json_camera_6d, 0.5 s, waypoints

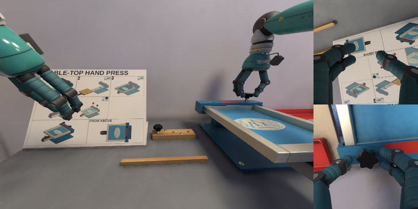R 373 -46 425, -1 95 30, -100 0 0, 44, tips 0 -31 146, 12 30 147, -12 30 147. L -210 9 231, 9 71 70, -95 -15 28, 34, tips 0 26 145, 12 -25 146, -12 -25 146. Base. Camera 1071, 0 -96 -29
{"right": {"position": [0.373, -0.046, 0.425], "rotation": [0.003, 0.297, -0.955, -1.000, -0.005, -0.005], "gripper": 0.044, "thumb": [0.000, -0.031, 0.146], "index": [0.012, 0.030, 0.147], "middle": [-0.012, 0.030, 0.147]}, "left": {"position": [-0.210, 0.009, 0.231], "rotation": [-0.307, 0.684, -0.661, -0.948, -0.154, 0.280], "gripper": 0.034, "thumb": [0.000, 0.026, 0.145], "index": [0.012, -0.025, 0.146], "middle": [-0.012, -0.025, 0.146]}, "base": [0.000, 0.000, 0.000]}

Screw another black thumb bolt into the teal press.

{"right": {"position": [0.317, -0.079, 0.404], "rotation": [0.233, 0.286, -0.929, -0.972, 0.060, -0.226], "gripper": 0.046, "thumb": [0.000, -0.033, 0.146], "index": [0.012, 0.031, 0.147], "middle": [-0.012, 0.031, 0.147]}, "left": {"position": [-0.210, 0.009, 0.231], "rotation": [-0.307, 0.685, -0.661, -0.948, -0.155, 0.279], "gripper": 0.034, "thumb": [0.000, 0.026, 0.145], "index": [0.012, -0.024, 0.146], "middle": [-0.012, -0.024, 0.146]}, "base": [0.000, 0.000, 0.000]}
